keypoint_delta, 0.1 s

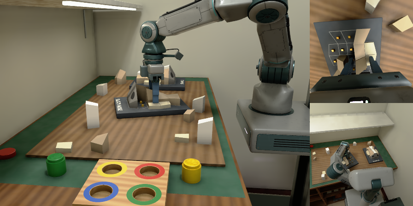R -5 277 952, 0 100 -1, 20 -1 -98, 48. Base. Camera 334, 0 30 95, 100 0 0

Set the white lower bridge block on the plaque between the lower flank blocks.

R500490500500500500500500500
